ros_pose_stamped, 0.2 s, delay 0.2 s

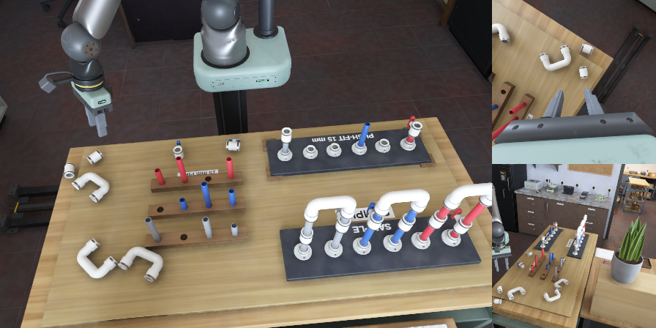R 420 -334 145, 15 -18 -97, -80 -60 -1, 40. Base. Camera 1077 13 803, -60 2 -80, 8 100 -4
pose: {position: {x: 0.4204, y: -0.3340, z: 0.1447}, orientation: {x: 0.887, y: -0.447, z: 0.106, w: 0.045}}
gripper: {position: 0.0402}
base: {forward: 0.0000, left: 0.0000, turn_left: 0.000}

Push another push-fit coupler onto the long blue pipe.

pose: {position: {x: 0.4179, y: -0.3783, z: 0.0789}, orientation: {x: 0.900, y: -0.415, z: 0.121, w: 0.054}}
base: {forward: 0.0000, left: -0.0002, turn_left: 0.000}
